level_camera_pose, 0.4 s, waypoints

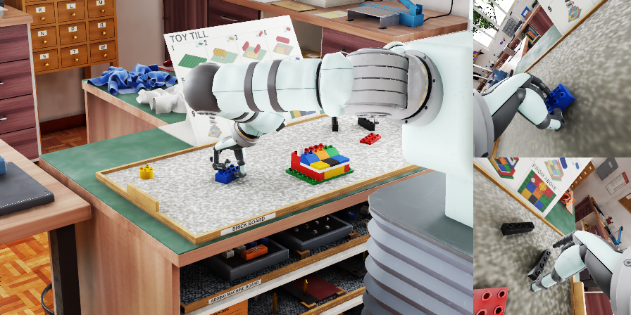R 358 679 2006, 0 100 0, -38 0 92, 54, tips 13 -6 104, 13 84 105, 5 37 62. L -12 708 1648, 0 100 0, 83 0 -56, 17, tips 13 -17 90, 14 -58 91, 5 -36 61. Camera 723, 0 37 93, 100 -1 0
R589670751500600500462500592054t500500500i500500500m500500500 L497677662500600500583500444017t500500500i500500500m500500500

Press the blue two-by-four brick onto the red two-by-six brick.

R590670751500600500462500592054 L497674662500600500583500444001t501494499i501507498m500500496
